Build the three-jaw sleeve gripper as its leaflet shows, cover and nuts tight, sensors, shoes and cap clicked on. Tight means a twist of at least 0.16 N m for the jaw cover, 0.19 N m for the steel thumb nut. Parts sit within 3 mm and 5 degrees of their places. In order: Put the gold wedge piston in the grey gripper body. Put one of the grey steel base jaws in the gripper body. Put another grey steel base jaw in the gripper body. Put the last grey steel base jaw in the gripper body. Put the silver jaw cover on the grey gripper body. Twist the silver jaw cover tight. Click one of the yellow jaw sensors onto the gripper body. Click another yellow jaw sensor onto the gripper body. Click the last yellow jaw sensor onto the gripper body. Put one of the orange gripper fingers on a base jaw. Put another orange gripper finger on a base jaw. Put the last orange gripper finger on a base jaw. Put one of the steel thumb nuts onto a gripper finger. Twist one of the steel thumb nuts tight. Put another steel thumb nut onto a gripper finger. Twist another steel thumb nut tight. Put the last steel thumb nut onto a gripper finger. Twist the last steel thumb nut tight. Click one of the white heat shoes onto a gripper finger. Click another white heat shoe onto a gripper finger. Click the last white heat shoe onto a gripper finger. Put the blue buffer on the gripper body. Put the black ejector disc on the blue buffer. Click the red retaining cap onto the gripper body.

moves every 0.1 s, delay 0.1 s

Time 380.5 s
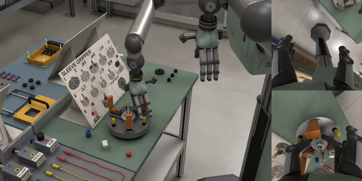C536 R499756570504600496550495414023t500479645i523584642m500520647r477585642e517654635 L556671522500600500486500599126t500576645i523426647m500426647r477426647e574595449

R501499501499454500500t500502500i500518487m500497499r500517487
R501499501500454501500t500505499i500516488m500492498r500516488
R501499500500458501500t500501500i500512491m500499500r500512490e499488489
R501499500500473500500t500502500m500499500
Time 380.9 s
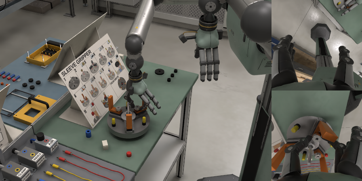C536 R499756570506600498594494466024t500478645i523598633m500519646r477597633e517649632 L556671521500600500486500599126t500576645i523426647m500426647r477426647e574595449

R501499501500493500500t500503499i500501499m500496499r500501499
R501499501500517500500t500508498i500497503m500488496r500496504
R501500501500536500500t500512496i500494505m500482493r500494505
R501500501500544500500i500494505m500482493r500494505
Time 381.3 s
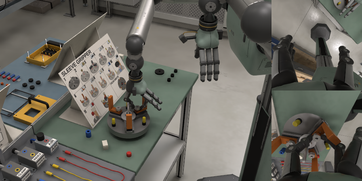C536 R499755570506600499597494478020t500480644i523601630m500518646r477602630e516648631 L556671521500600501486499599126t500576645i523426647m500426647r477426647e574596449

R501499501500546500500t500512496i500494505r500494505e501509506
R500499499500547500500i500494505m500482493r500493505
R499499498501546501500i500493505
R499499498501546501500t500510496m500483493r500494504
